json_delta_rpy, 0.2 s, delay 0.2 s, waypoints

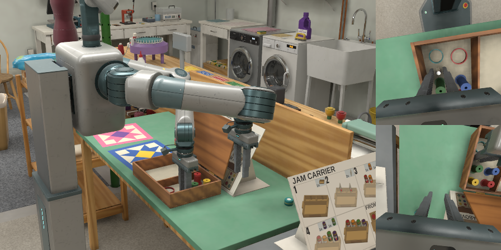R 510 -296 143, 0 0 -100, 0 100 0, 39. L 350 -140 25, 0 1 -100, 0 100 1, 29. Base. Camera -477 -1597 913, 47 81 -34, 87 -50 0

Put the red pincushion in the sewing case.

{"right": {"position": {"x": 0.3, "y": 0.0, "z": -0.1}, "rotation": {"roll": -0.1, "pitch": -0.1, "yaw": -0.4}}, "left": {"position": {"x": -0.1, "y": -0.5, "z": 39.4}, "rotation": {"roll": -0.5, "pitch": 0.1, "yaw": 0.2}}, "base": {"forward": -0.7, "left": 0.1, "turn_left": 0.0}}
